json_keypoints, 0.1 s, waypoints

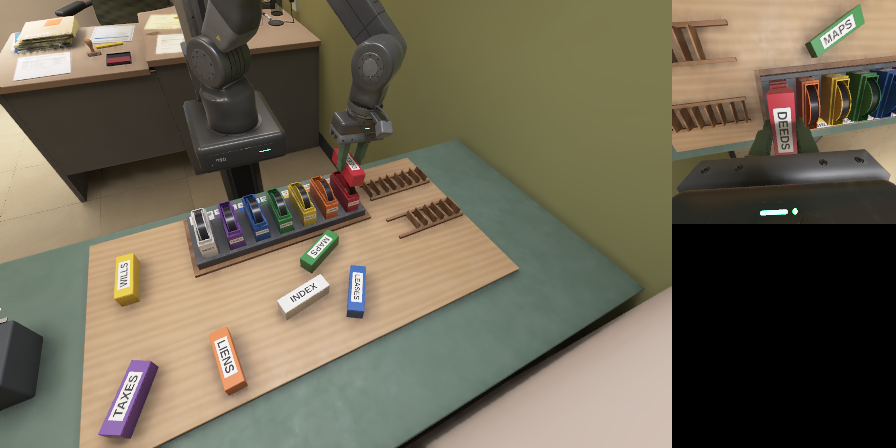R 449 191 145, -5 -14 -99, 2 -99 14, 31. Base. Camera 942 -89 575, -59 31 -75, 42 91 4
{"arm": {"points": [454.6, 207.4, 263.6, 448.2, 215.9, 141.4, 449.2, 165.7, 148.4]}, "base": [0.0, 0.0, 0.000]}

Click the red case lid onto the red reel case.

{"arm": {"points": [454.6, 207.1, 255.7, 448.3, 211.1, 134.2, 449.1, 170.6, 139.7]}, "base": [0.5, 0.2, -0.001]}
